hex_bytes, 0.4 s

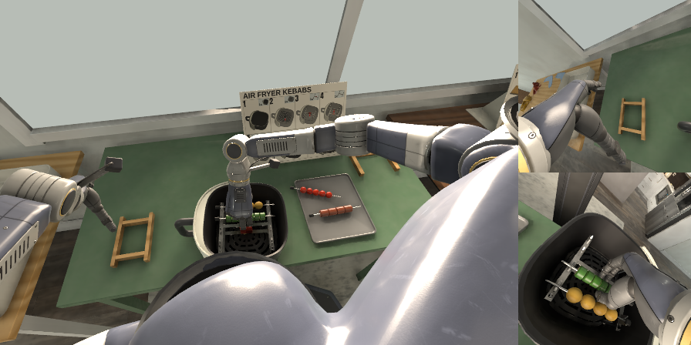R -42 681 337, -2 100 7, 5 7 -100, 24, tips 15 27 124, 24 66 125, 6 67 125, -10 43 56, -22 42 51. L -386 500 271, 0 100 0, 69 0 -73, 96, tips 17 31 114, 23 -122 116, 4 -123 122, -14 -122 116, -34 -117 93. Base. Camera 1573, 0 80 60, 100 0 0

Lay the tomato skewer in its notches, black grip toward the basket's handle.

8067DA62C7FF80680EBFA80080080080080080080080080080480280F800800800800800800800800800000800800800800800800800800800800800800800800800800800800
